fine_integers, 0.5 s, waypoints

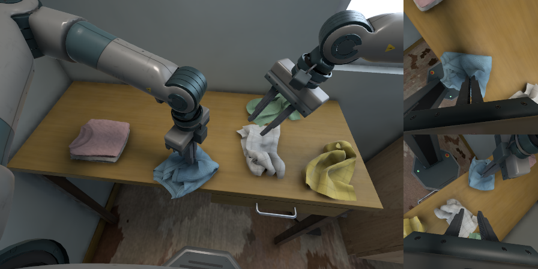R 495 -105 997, 0 34 -94, 70 67 24, 40. L 422 78 899, -1 0 -100, 92 -40 -1, 4. Base. Head 7 53. Camera 130 8 1412, 60 7 -80, 12 -99 0
49505,-10545,99674,-11196,-27486,-4802,4027,42233,7792,89900,-26257,-17124,34,413,0,0,0,1219,9205

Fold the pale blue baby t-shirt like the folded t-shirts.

49504,-10561,99676,-11196,-27488,-4799,4027,46806,9785,89093,-22832,-21513,-65,0,13,7,0,1202,9188
